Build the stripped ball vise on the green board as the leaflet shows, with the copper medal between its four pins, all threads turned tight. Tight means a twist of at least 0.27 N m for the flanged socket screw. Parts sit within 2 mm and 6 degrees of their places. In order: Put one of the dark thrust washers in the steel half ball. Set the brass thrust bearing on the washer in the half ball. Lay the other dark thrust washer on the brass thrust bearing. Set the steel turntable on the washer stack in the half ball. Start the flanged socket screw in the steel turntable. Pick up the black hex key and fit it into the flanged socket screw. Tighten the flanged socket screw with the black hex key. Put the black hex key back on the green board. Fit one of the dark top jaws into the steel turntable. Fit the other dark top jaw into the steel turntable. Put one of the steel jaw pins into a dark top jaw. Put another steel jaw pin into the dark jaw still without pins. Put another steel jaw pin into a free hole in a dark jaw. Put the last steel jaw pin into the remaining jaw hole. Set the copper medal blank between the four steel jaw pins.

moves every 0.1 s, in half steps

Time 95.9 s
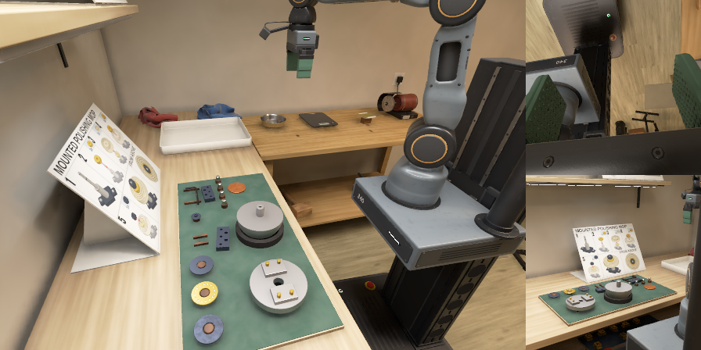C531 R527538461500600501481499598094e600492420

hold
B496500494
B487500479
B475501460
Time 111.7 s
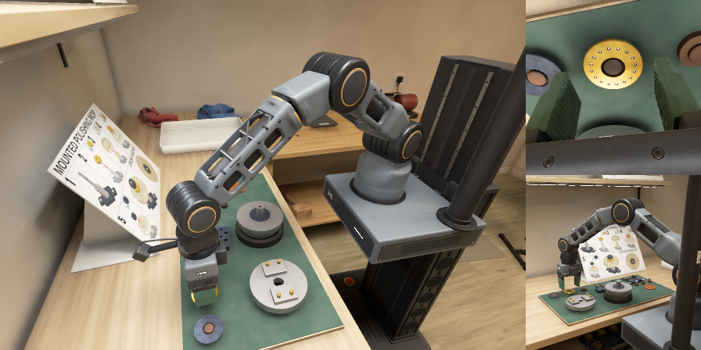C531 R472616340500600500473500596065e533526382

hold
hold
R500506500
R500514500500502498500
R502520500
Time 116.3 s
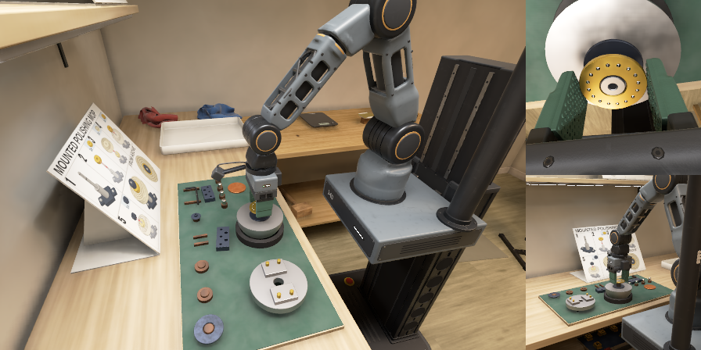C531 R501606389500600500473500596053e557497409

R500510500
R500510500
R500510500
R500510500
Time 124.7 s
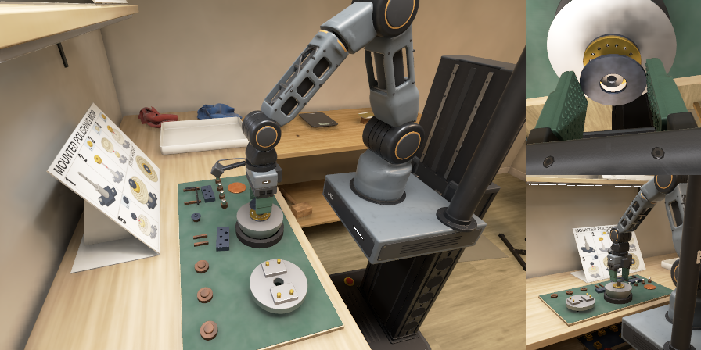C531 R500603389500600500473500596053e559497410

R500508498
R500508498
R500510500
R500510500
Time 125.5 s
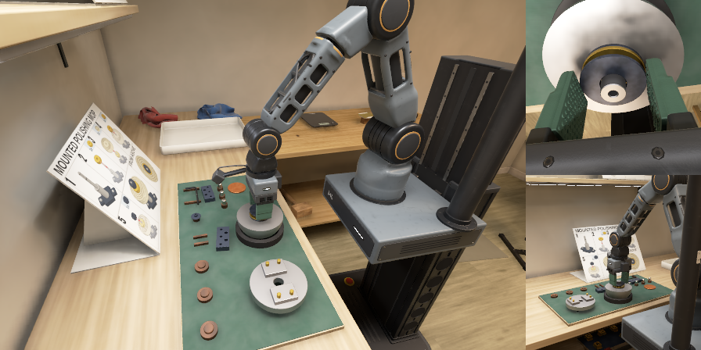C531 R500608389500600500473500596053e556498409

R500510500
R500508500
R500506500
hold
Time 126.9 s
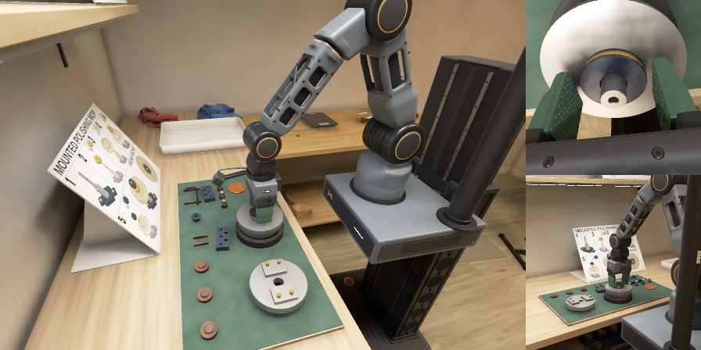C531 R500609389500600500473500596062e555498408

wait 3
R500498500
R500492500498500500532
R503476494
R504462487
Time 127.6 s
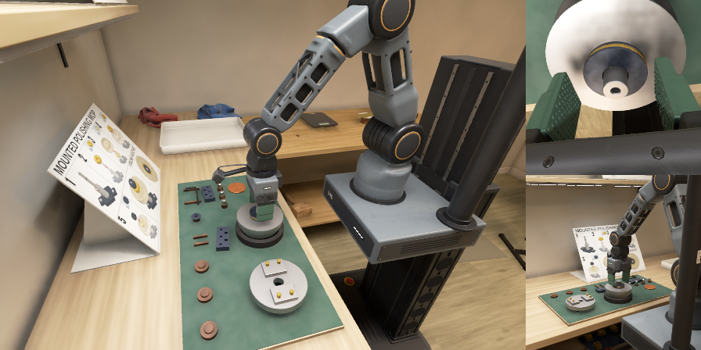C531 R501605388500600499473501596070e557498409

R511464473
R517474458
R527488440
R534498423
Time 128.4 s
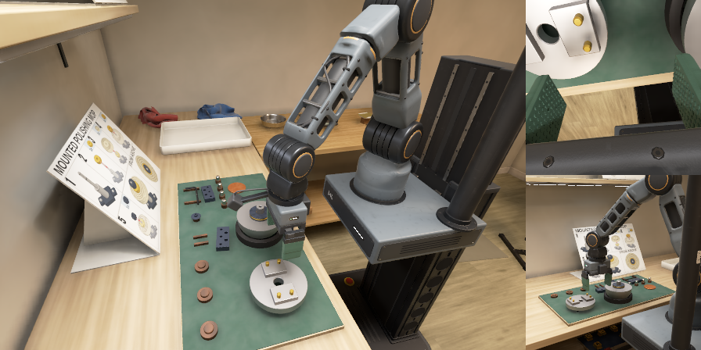C531 R514604358500600500473500596094e562498399

R534518421
R527518436
R517520460
R507520483
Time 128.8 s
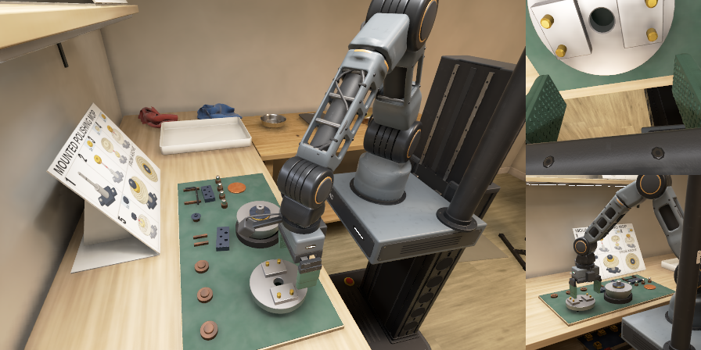C531 R519608346500600500474500596094e561501392

R503512496
R500504498
R500500500
hold
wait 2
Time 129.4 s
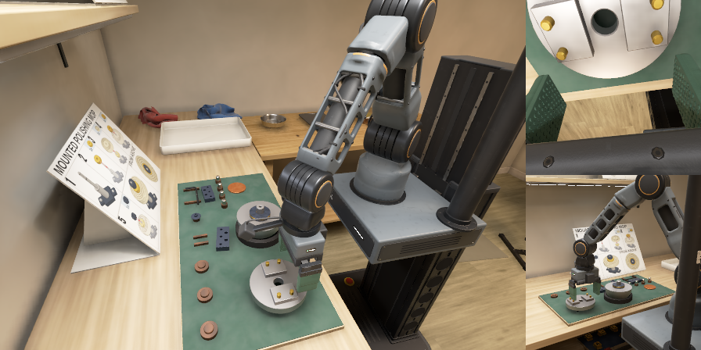C531 R519609346500600499474501596094e560501391

R492502499
R481504495
R467508490
R459512489502498500500
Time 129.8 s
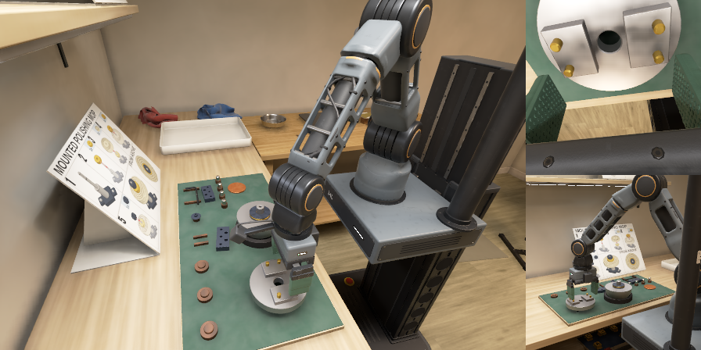C531 R514610344500600499473501596094e558503389

R467516492
R482518497
R494518499
R498516500
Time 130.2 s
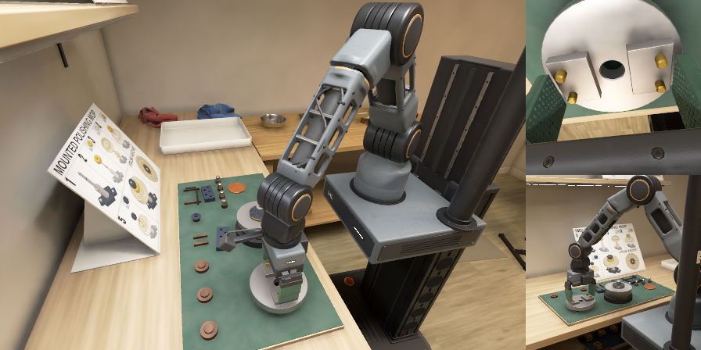C531 R510614344500600500473500596094e554506387

hold
R500502500
R500500500500500502480
hold
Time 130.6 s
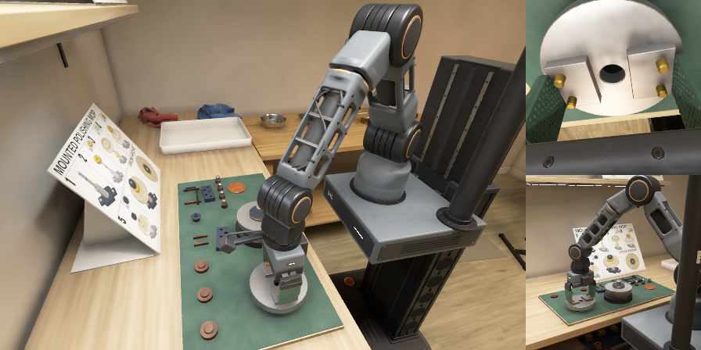C531 R510615344500600500473500596094e553507386

hold
hold
hold
hold
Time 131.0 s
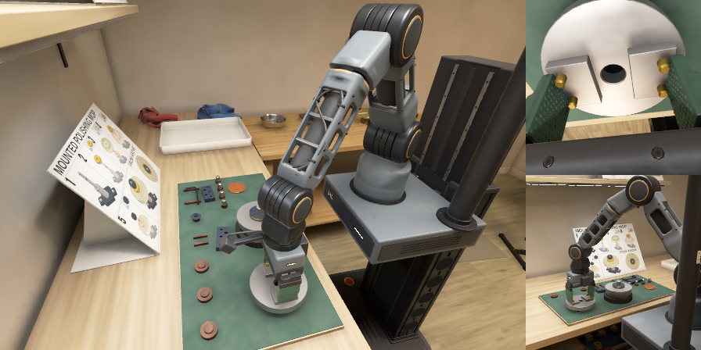C531 R510615343499600500473500596086e553507386

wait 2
R500492500
R500482502
R498466514
R493452527498500500500
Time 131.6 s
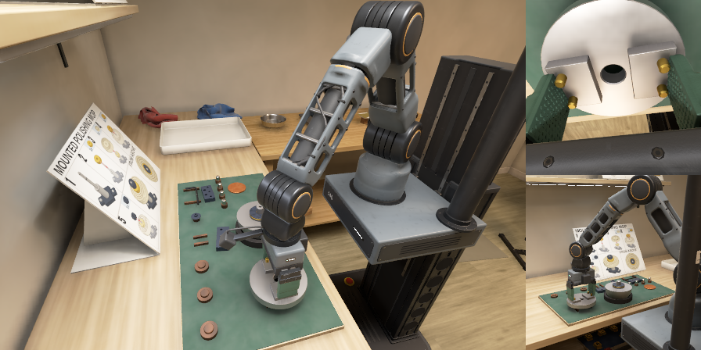C531 R510612345500600500472500596086e554506387

R487446551
R483436566
R483438576
R482442578
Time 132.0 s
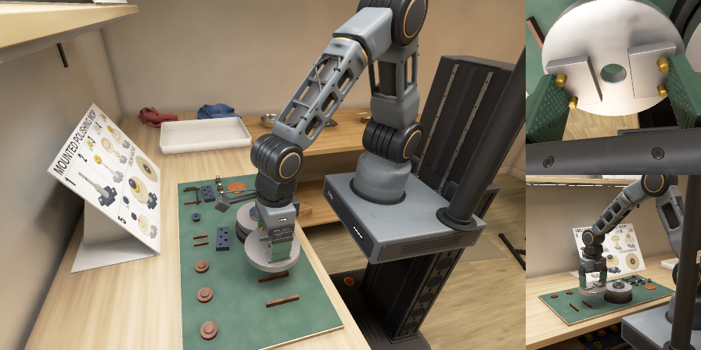C531 R507601360500600500473500596086e559499398

R482452580
R482456582500502500500
R481464584
R481472584
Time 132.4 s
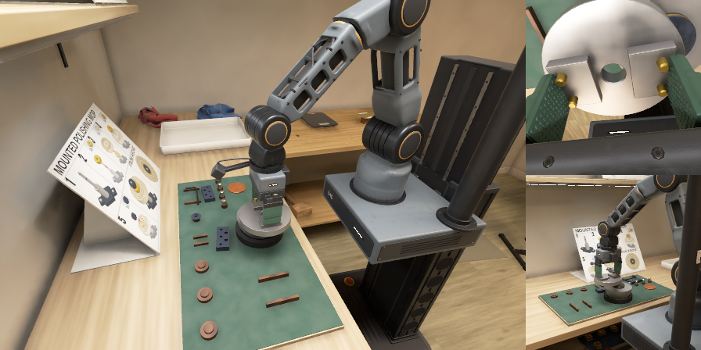C531 R503595377500600500473501596086e563496407

R483480576500500500500
R488486561
R492496537
R497504518
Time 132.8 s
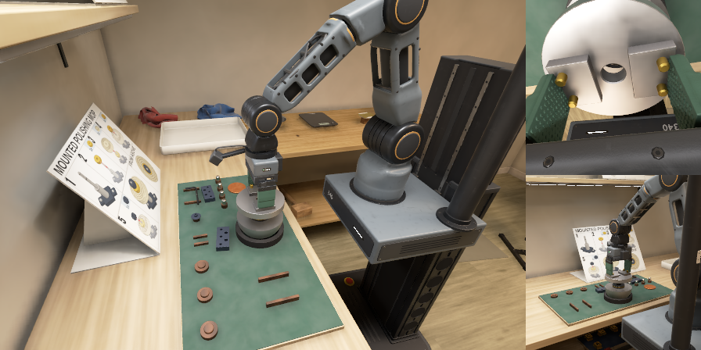C531 R500595388501600500473501596086e564495411

R499502506
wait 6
R502490500
hold
hold
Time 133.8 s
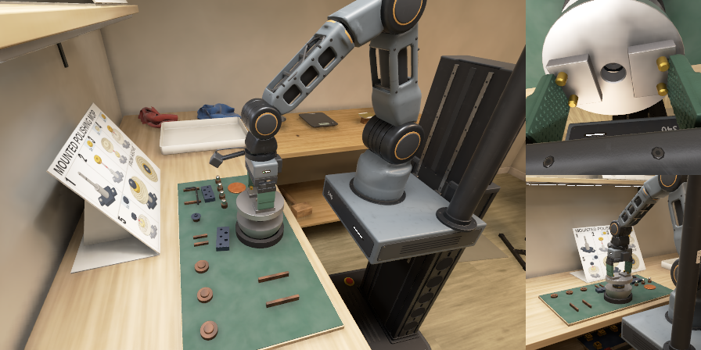C531 R500596389501600500473500596086e563495411

hold
R502492500
R502494500
R502498500
R500500500
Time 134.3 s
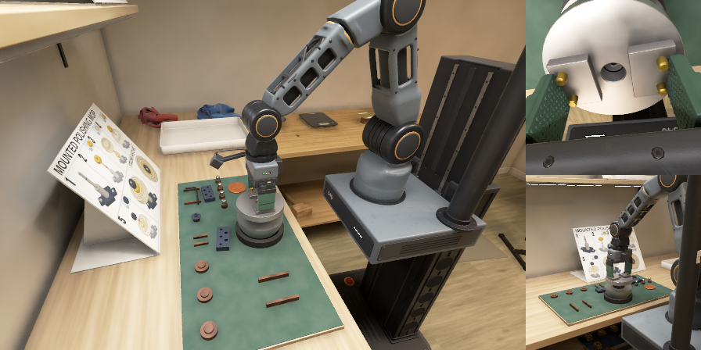C531 R501597389501600500473500596086e563495411

R500500500
R500500500
R502500500
R502500500
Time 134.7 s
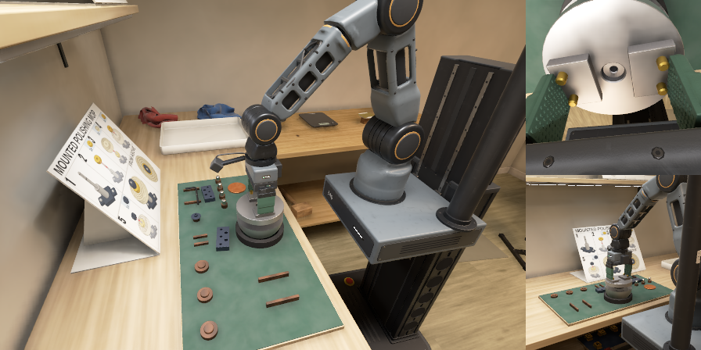C531 R500600389501600500473500596086e561496410

R502500500
R502498500
R502496500
hold
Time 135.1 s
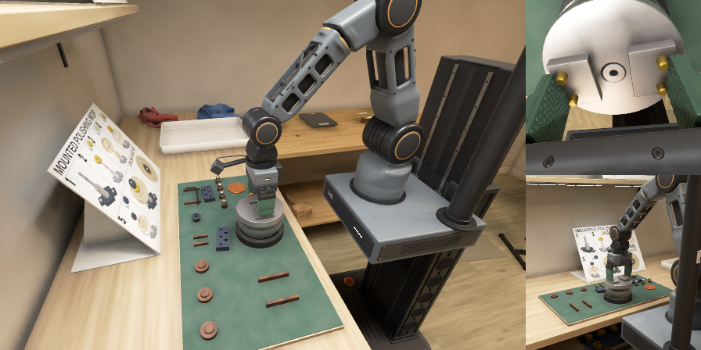C531 R500601389500600500473500596086e560496410

hold
R500502500500500500510
R500500500
hold
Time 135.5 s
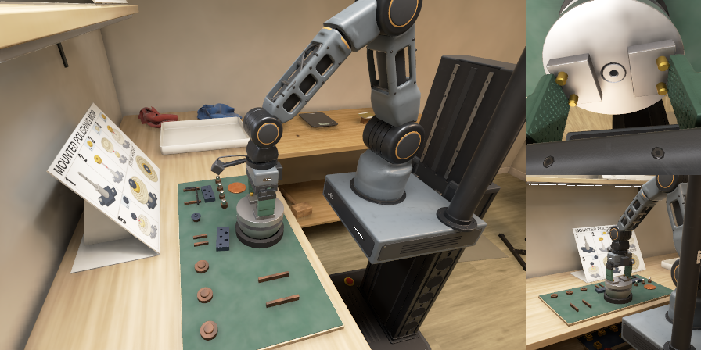C531 R500601389499600500473500596086e560496410

hold
hold
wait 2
R502492502
R500482502500498500460
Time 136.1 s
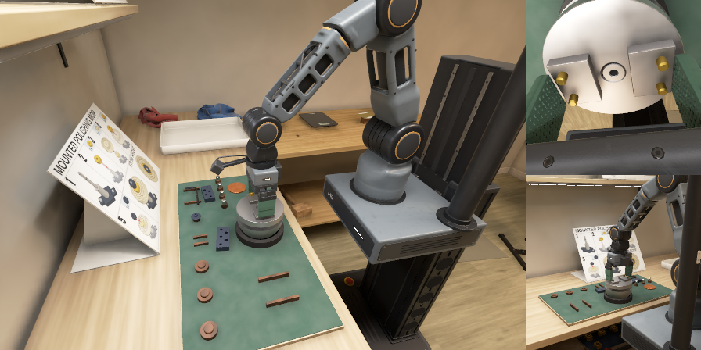C531 R500600389500600500473500596094e561496410

R494472501500494500460
R483472503500486500460
R468486507500470500460
R454502510500456500460
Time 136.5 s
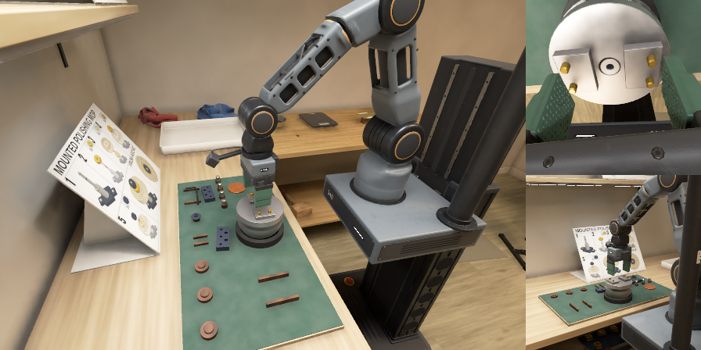C531 R497595390500600500462500592073e561496411

R439512514500442500460
R430516516500434500460
R426518518500430500467
R426520518500430500500
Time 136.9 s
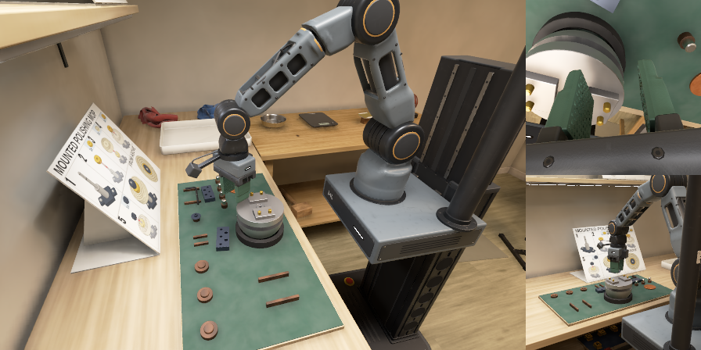C531 R483598393501600500424501565037e549501410

R426526518500428500500
R426534518500430500500
R428542516500432502500
R433548515498434502500
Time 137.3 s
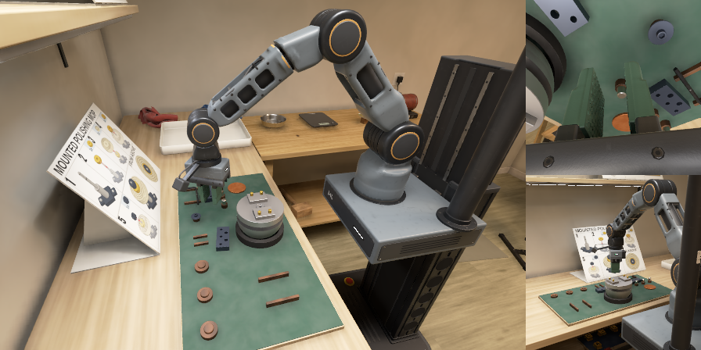C531 R467605396501600500402501519022e536511410

R443544513498442502500
R454538510500456502500
R472532507502474502500
R487526504500488500500
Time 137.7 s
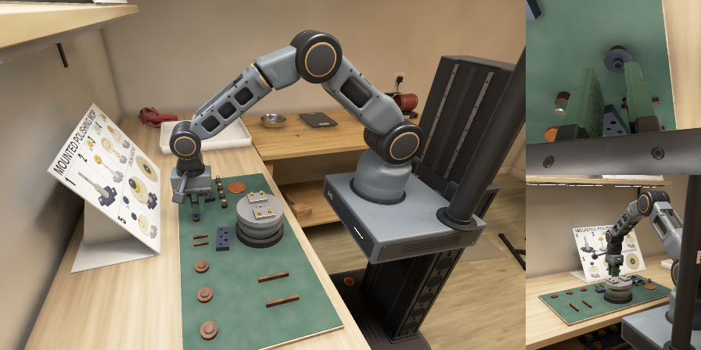C531 R457614399501600500401501485022e527520410

R496514499500496500500
R500504500
hold
hold
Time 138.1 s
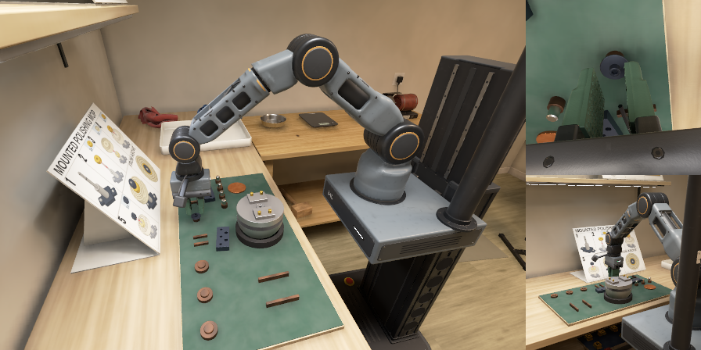C531 R456616399501600500401501483022e526521410

hold
R500508498500500502500
R498514498
R498518500
R500516500
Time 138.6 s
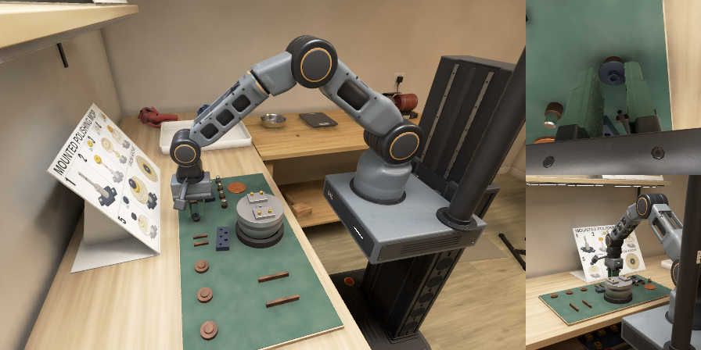C531 R456618399500600500401500483022e525522410

R500510500
R500504500
hold
R500500500498500500486
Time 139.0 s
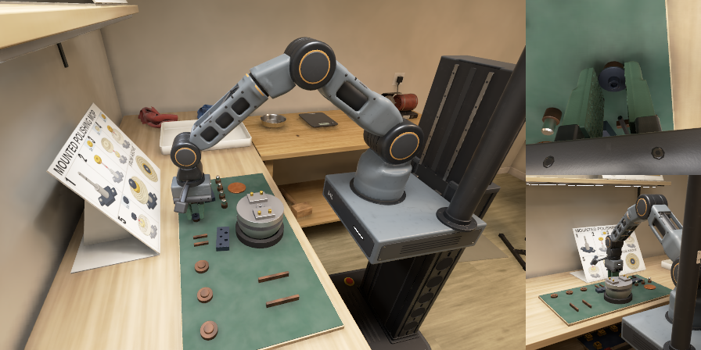C531 R456620399500600500401500483022e525523410

hold
hold
hold
hold
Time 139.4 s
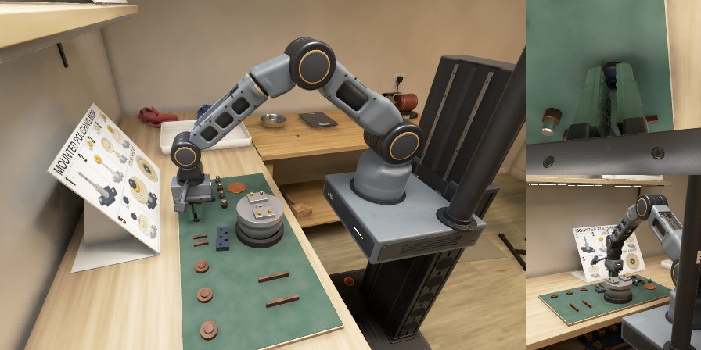C531 R456620399500600499401500483010e525523410

hold
hold
R500500500500500500497
hold
hold
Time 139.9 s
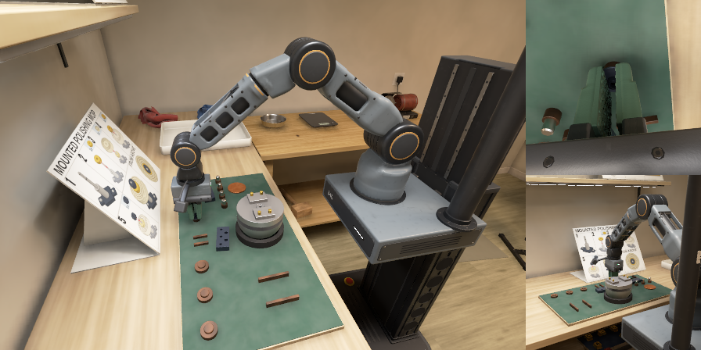C531 R456620399500600499401500483009e525523410

R500488500
R502478500
R509470497500494500500
R517468495500484500500
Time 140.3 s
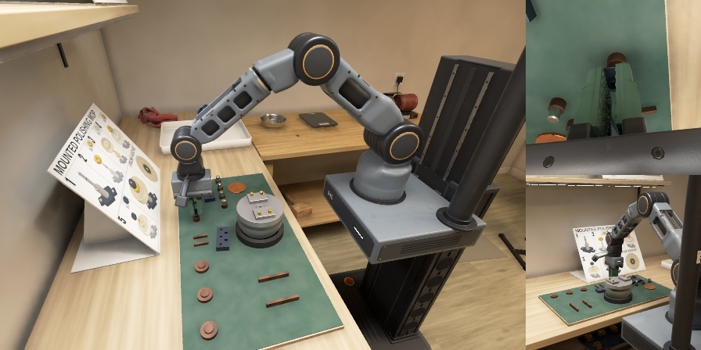C531 R457615398500600499402500480009e526521410

R534466492500470500500
R548468490500458500500
R561464486500448500500
R572460484500438500500
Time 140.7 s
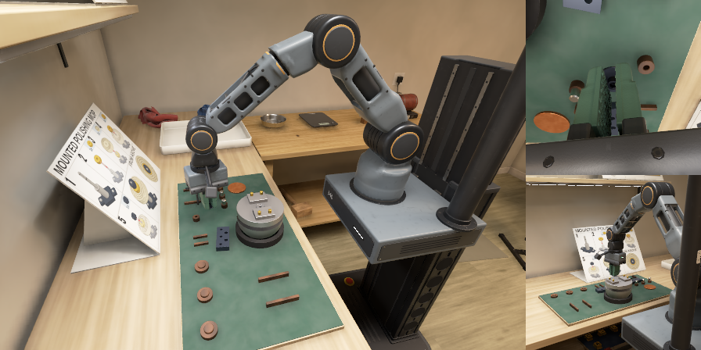C531 R468608396500600500414500449009e535512410

R576458483500436500500
R576456483500434500500
R576460483500434498500
R576466485500434498500
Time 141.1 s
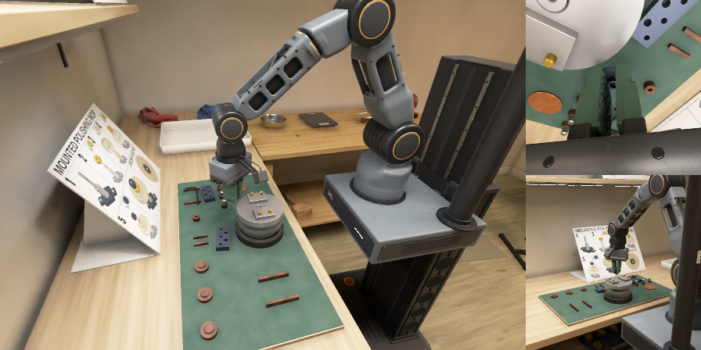C531 R485599392500600500449500414009e549501410

R574474484500436500500
R567482485500442500500
R555494485500452498500
R542506489500462498500
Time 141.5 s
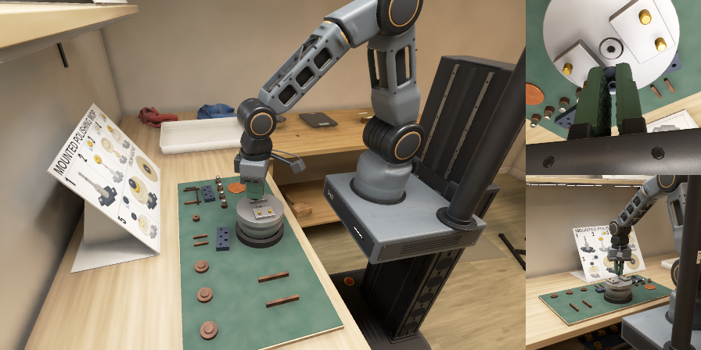C531 R498596389500600500486500401009e561496411

R525514494500478500500
R513518498500490500500
hold
hold
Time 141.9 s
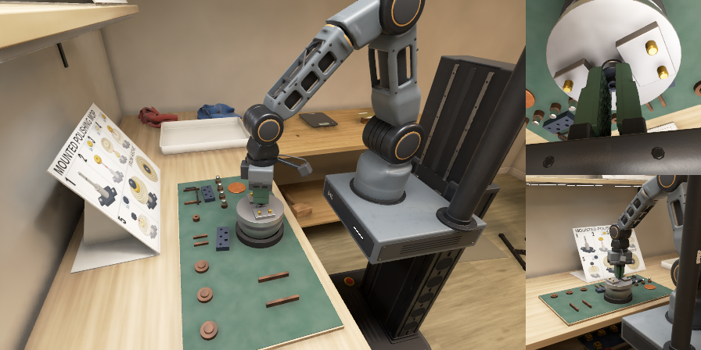C531 R501599389500600500494500400009e562496410

R500500500
hold
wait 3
R498504502
R495506503498500498500
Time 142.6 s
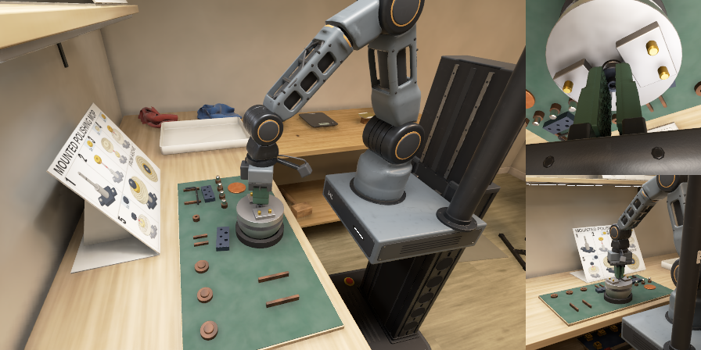C531 R501600389500600500494500400009e561496410

R496508501
R498508500500500500500
R500508500
R500508500
